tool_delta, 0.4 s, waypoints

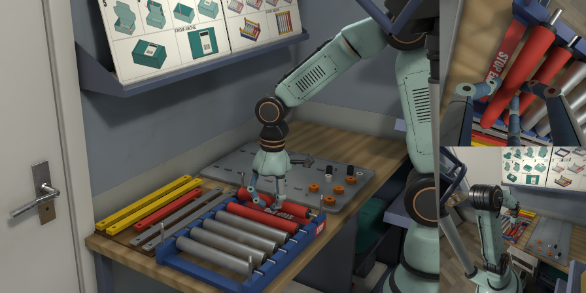R 124 612 1157, 0 100 -1, -59 0 -81, 29, tips 0 -29 147, 15 12 144, -15 12 144. Base. Camera 1527, 0 37 93, 100 1 0

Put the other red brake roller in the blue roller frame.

R500501516500500500486t500512496i495494497m505494497 B500500500
